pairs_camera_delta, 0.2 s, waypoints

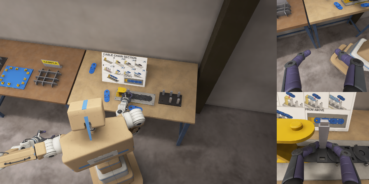R -91 10 2127, 19 -54 82, 98 16 -12, 13, tips 0 -15 145, 0 14 146. L -698 329 1787, 30 -19 94, 91 35 -22, 68, tips 0 43 146, 0 -42 147. Base. Camera 1895, -1 -50 -87

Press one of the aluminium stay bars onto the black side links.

R: position x=+0 y=+7 z=+10 rotation rx=+0.0 ry=-0.1 rz=+0.0 grip=-12 thumb thumb_x=+0 thumb_y=+30 thumb_z=-18 index index_x=+0 index_y=-45 index_z=-33 | L: position x=+1 y=+0 z=-1 rotation rx=+0.1 ry=-0.1 rz=-0.3 grip=+1 thumb thumb_x=+0 thumb_y=+1 thumb_z=+0 index index_x=+0 index_y=+0 index_z=+0 | base forward=+0 left=+0 turn_left=+0.1
